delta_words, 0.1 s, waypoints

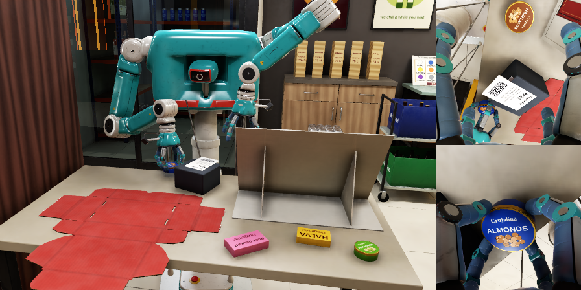R -170 496 1257, 8 98 -20, 34 16 93, 52, tips 0 -32 123, 33 0 123, 0 33 123, -32 0 123. L 84 358 1210, -9 100 -1, 77 7 -63, 126, tips 0 73 123, 73 0 123, 0 -73 123, -73 0 123. Base. Camera 535, 0 31 95, 100 -1 0

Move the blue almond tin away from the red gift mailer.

R right 1 down 16 away 2 tipaway 0 close 15t500511497i484500495m500484495r516500495 L left 1 near 1 B500500501
